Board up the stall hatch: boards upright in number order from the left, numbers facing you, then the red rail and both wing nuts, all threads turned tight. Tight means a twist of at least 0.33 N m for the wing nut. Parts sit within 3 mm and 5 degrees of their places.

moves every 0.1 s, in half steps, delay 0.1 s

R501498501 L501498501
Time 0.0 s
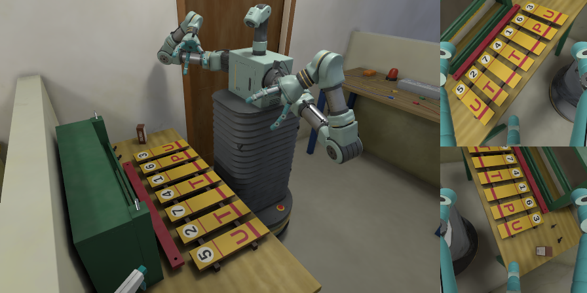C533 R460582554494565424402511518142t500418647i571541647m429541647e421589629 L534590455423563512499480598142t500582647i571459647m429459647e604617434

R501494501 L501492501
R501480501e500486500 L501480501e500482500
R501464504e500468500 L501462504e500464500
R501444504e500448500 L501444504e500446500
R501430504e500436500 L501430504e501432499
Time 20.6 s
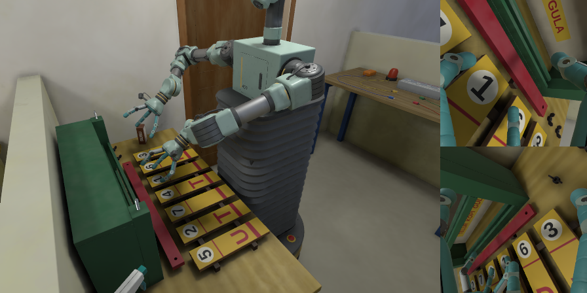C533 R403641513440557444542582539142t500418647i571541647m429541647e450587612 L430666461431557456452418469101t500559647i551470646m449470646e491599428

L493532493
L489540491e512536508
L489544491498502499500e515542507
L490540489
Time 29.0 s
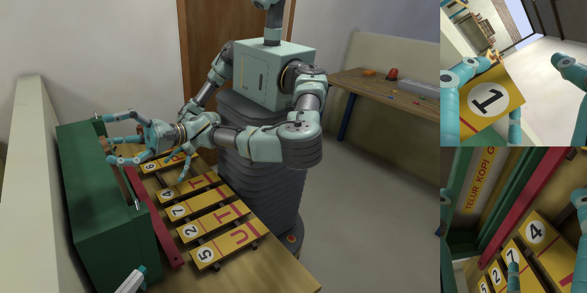C533 R447651451431557456548582531142t500418647i571541647m429541647e459642536 L439579375418481445518402507086t500559647i537481649m453475647e546575371

L526584522499498483500e501530503
L513604513499498473500
L503612509500498467500
L498612506500498467500
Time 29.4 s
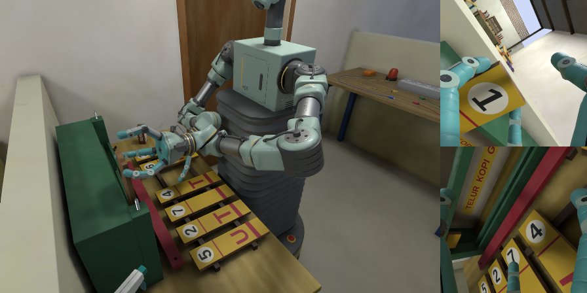C533 R447651451431557456548582531142t500418647i571541647m429541647e459642536 L442594377417491444506400508086t500559647i537481649m453476647e546580371

L498602503501498469500
L498580503
L501560503499500487500
L501548503e488516507
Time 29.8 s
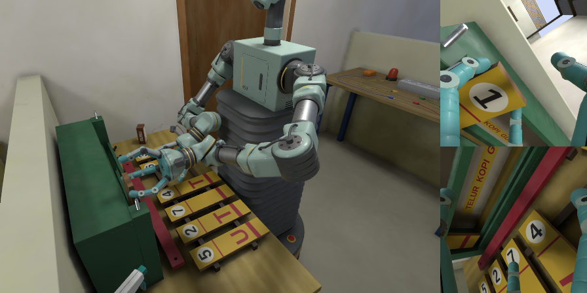C533 R447651451431557456548582531142t500418647i571541647m429541647e459642536 L442608377417502444493400507086t500559647i537480649m453477647e544583372

L501536503499500497500
L501522503
hold
hold
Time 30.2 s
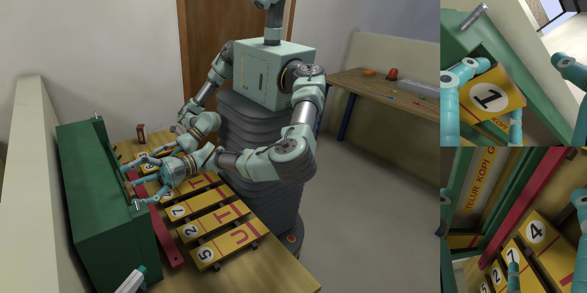C533 R447651451431557456548582531142t500418647i571541647m429541647e459642536 L442615377417503444492401507086t500559647i537480649m452477647e543586373

hold
Rt500507500i494497500m506497500 L502496504i492502499m509501500
Rt500512500i490494500m510494500 L504494505i499500500m502500500
Rt500511500i490494500m510494500 Lt500501500i501499500m499499500
Rt500509499i491495499m509495499 Lt500503500i502499500m498499500
Rt500506500i491495500m509495500 Lt500505500i503498500m497498500
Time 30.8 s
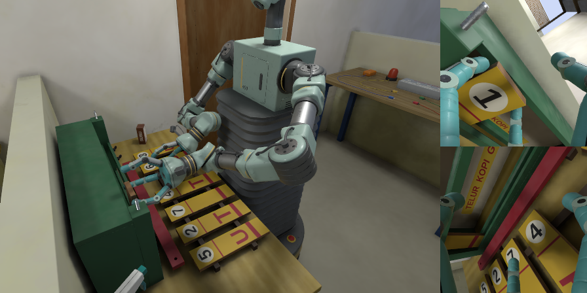C533 R447651451431557456548582531125t500429647i561535647m439535647e459642536 L442615378417503444492401507088t500559647i538479649m451477647e543586373

Rt500505500i496498500m503498500 L507496504t500506500i507496499m495496500
Rt500505500i496498500m504498500 L515498510t500502500i514492498m496495500
Rt500503500i499500500m501500500 L525500516501500498500t500498500i518490497m499496500
Rt500504501i487492500m513492500 L538500522505500496500t500495500i518490496m502498499
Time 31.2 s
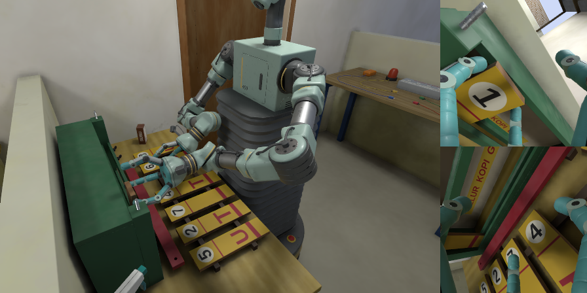C533 R447651451431557456548582531109t500437647i554531647m446531647e459642536 L442614378417503444492401507098t500565647i541476649m447473647e544586373

Rt500499500i498498500m502498500 L546498525513500492500i514492496
Rt500503500i496497500m504497500 L555496526521500485500t500497500i511495497
Ri504502500m496502500 L559494531530502479500
Rt500502500 L554492530530502479500i498502501
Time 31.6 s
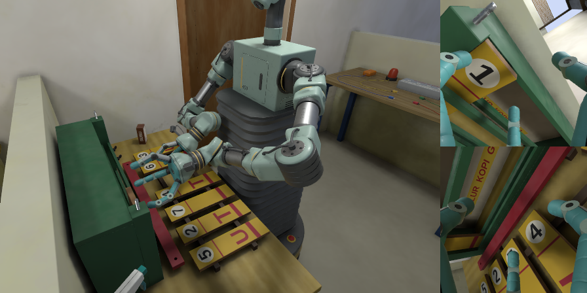C533 R447651451431557456548582531099t500439647i548528647m452528647e459642536 L449615382417509444488401502107t500560647i557467645m449471647e548586372

R502498501 L546494528526502481500i493504502e530468486
R505502484 L546506513520502484500i492504502e533476490
R512508463 L553522496514500485500e545484489
R523516432500502500500 L572544480513500484500e568488487
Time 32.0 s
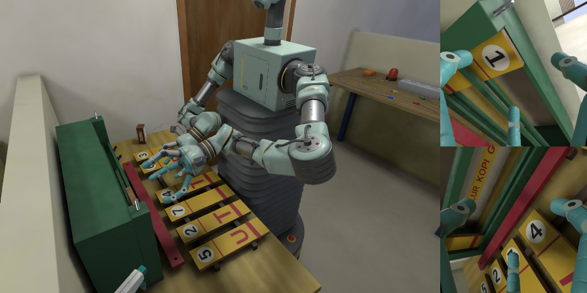C533 R447651451431557456548582531101t500441647i551529647m449529647e459642536 L457615386419526448477403487103t500559647i554469646m449471646e554582369

R531520408 L592558469513500480500e591494488
R538528391 L605570463514500478500e606496491
R539534385 L611576462515500477500e610494495
R537542388 L609582464514500478500
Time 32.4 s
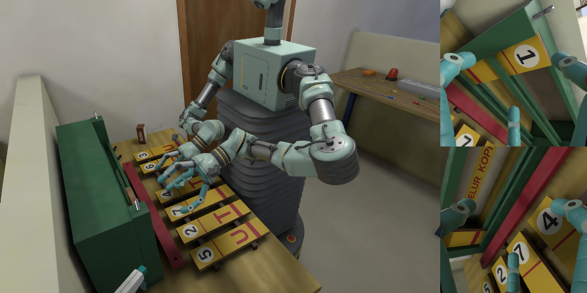C533 R452656436431557457548582531101t500441647i551529647m449529647e464641519 L472625380423540451466408479102t500559647i551470647m449471646e571581367

R533546398 L606586466513500480500
R526544419 L599592469512500482500
R519536441 L591592471511500483500
R513522465 L573580476509500487500
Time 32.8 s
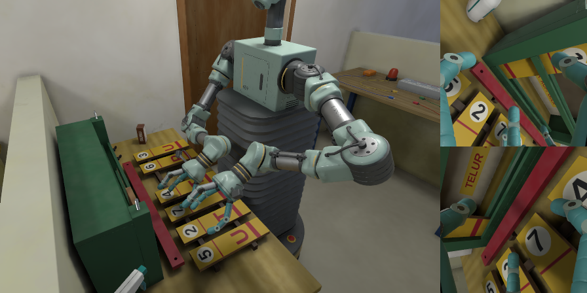C533 R457662421430557457548582531101t500441647i551529647m449529647e468638509 L487638375427550454458414473102t500559647i551470647m449471646e584581368

L556564484505500489500
L534538491
L517518496
L506506502501500498500
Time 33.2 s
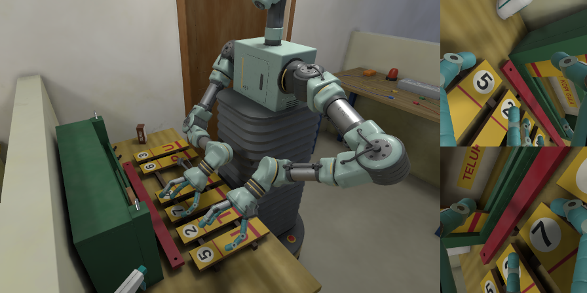C533 R458665416431557457548582531101t500441647i551529647m449529647e470637505 L497650372430556456452417470102t500559647i551470647m449471646e592582369

L502500501
hold
R501498503
hold
hold
